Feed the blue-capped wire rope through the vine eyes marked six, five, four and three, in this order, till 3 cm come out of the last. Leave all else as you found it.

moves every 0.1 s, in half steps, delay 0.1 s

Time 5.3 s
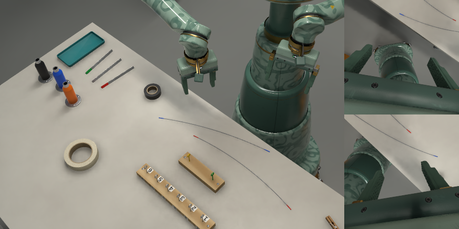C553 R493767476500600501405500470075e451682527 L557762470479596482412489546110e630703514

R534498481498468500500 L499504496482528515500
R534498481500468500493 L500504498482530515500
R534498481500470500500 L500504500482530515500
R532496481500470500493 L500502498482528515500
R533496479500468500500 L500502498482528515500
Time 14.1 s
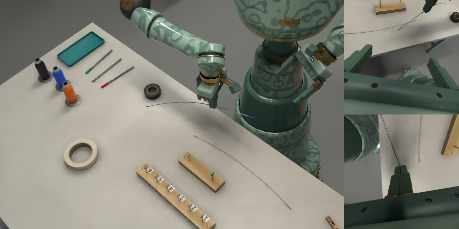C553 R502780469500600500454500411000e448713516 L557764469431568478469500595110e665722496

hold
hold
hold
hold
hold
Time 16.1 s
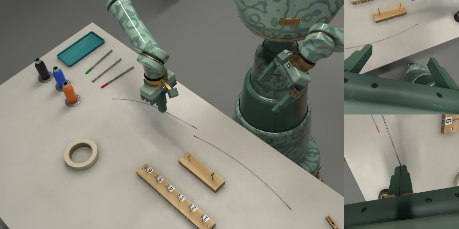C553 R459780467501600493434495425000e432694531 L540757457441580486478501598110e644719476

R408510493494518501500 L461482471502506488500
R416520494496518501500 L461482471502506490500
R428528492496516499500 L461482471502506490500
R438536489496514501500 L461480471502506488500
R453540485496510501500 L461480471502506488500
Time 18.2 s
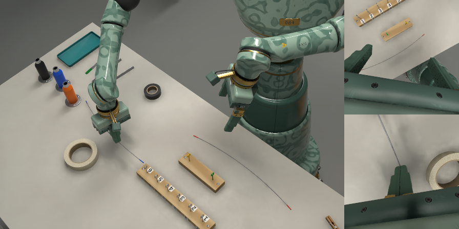C553 R423800454500599486419492441000e442707520 L509744434467595498494500600110e594693462

L500538500498498514500
L504562499497498523500
L504576501498498529500
L506586501499498533500
L506584501497498533500
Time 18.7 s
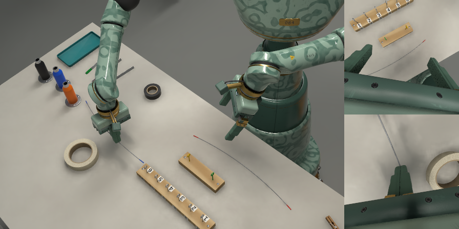C553 R423800454500599486419492441000e442707520 L509756434453588496492500600110e601704465

L506584501497498533500
L504582501497498533500
L506568499496498527500
L504548499497498521500
L502524500
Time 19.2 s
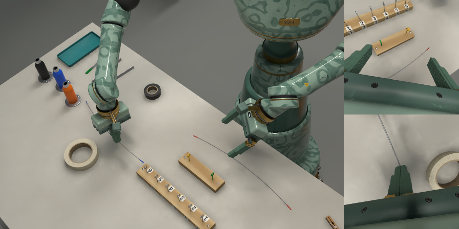C553 R423800454500599486419492441000e441707520 L511777434431572494491500600110e607719475

hold
hold
R500500500
R502500498
R503500493 L500500502
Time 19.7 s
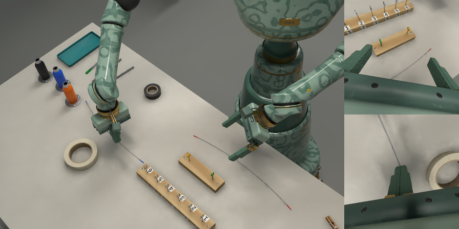C553 R423800454500599486419492441000e442707520 L511781434428569493490500600110e607721477

R505500491
R506500489
R508500487
R512500484
R517500481
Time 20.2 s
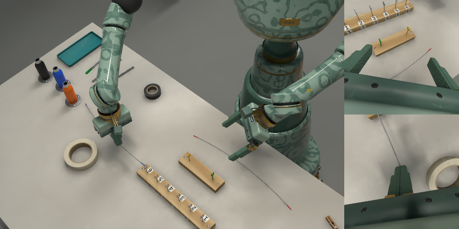C553 R424800451500599486419492441000e443708517 L511781434428569493490500600110e607721477

R521500481
R521498479
R519498481
R518500483
R512500488
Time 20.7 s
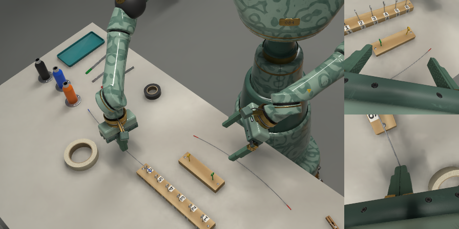C553 R429800445500599487419492441000e446709514 L511781434428569493490500600110e607721477

R507500495
R504500499
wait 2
R502498500
R504498497
R505496495
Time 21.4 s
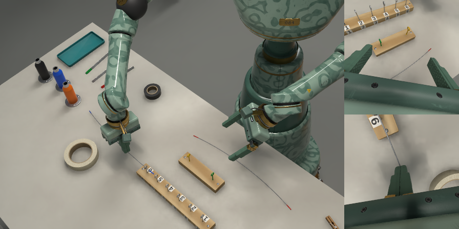C553 R431800444500599486419492441000e447710512 L511781434428569493490500600110e607721477

R509496493500502502500
R514496488
R520496483502500502500
R521498481
R523498478
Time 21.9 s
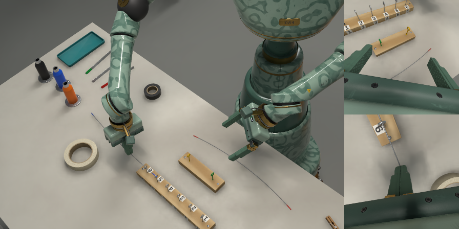C553 R434800441499599487419491442000e448710510 L511781434428569493490500600110e607721477

R521498481
R520498483
R514500488
R509500493
hold
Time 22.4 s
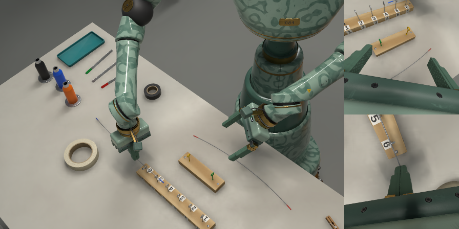C553 R439800436498599488419491442000e451711506 L511781434428569493490500600110e607721477

hold
R500498500
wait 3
R502498500
R502498498
R505498495
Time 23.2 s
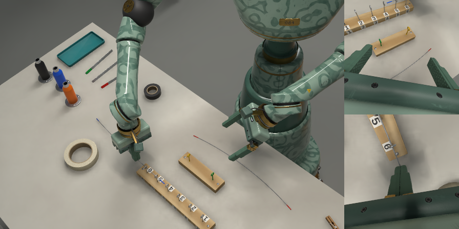C553 R440800435498599488419491442000e452711506 L511781434428569493490500600110e607721477

R509498493
R511498490
R512498488
R514500488
R514500488
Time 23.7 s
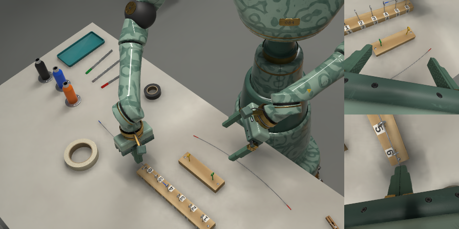C553 R442799433498599488419491442000e453711503 L511781434428569493490500600110e607721477

R511498490
R507498493500500500528
hold
hold
hold
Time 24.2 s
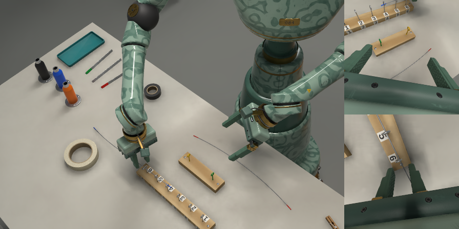C553 R444800431498599488419492441028e455712501 L511781434428569493490500600110e607721477

R500500502
R495502507498500498500
R488506514495500497500
R479510523493498495500
R474514528491496493500
